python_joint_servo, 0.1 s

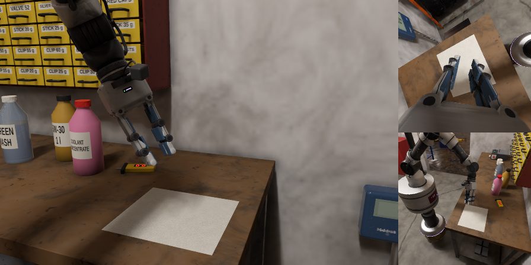R joints -6 39 100 -39 49 -15, 536 -64 165, 6 -47 -88, -75 56 -35, 30. Torso joints 153. Camera 35 -339 345, 91 34 -24, 35 -94 0
arm.servo_j([-0.113, 0.672, 1.740, -0.678, 0.848, -0.267])
arm.gripper.move(0.030)
torso.move(0.153)

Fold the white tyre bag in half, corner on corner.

arm.servo_j([-0.016, 0.752, 1.629, -0.438, 0.803, -0.233])
